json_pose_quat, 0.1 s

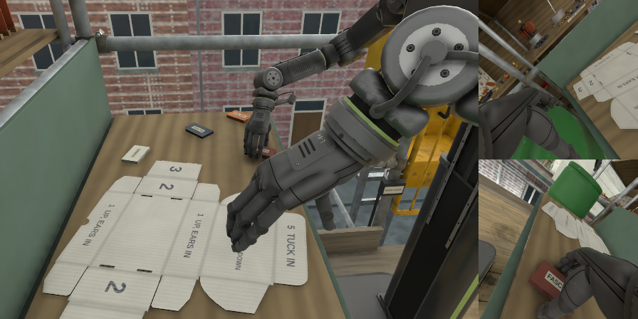R 391 -243 32, -3 6 -100, 43 90 4, 68, tips 13 -1 104, 18 80 105, 3 80 105, -10 81 102, -24 82 89. L 473 337 303, 0 0 -100, -100 0 0, 81, tips 13 10 103, 18 -89 104, 3 -90 105, -11 -90 102, -24 -88 86. Base. Camera 550 590 559, -9 -83 -56, -99 10 1
{"right": {"position": [0.391, -0.243, 0.032], "rotation": [0.022, -0.219, -0.975, -0.026], "gripper": 0.068, "thumb": [0.013, -0.001, 0.104], "index": [0.018, 0.080, 0.105], "middle": [0.003, 0.080, 0.105], "ring": [-0.010, 0.081, 0.102], "little": [-0.024, 0.082, 0.089]}, "left": {"position": [0.473, 0.337, 0.303], "rotation": [0.001, 0.707, -0.707, 0.000], "gripper": 0.081, "thumb": [0.013, 0.010, 0.103], "index": [0.018, -0.089, 0.104], "middle": [0.003, -0.090, 0.105], "ring": [-0.011, -0.090, 0.102], "little": [-0.024, -0.088, 0.086]}, "base": [0.000, 0.000, 0.000]}

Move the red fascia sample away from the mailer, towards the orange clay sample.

{"right": {"position": [0.391, -0.244, 0.030], "rotation": [0.021, -0.219, -0.975, -0.025], "gripper": 0.069}}
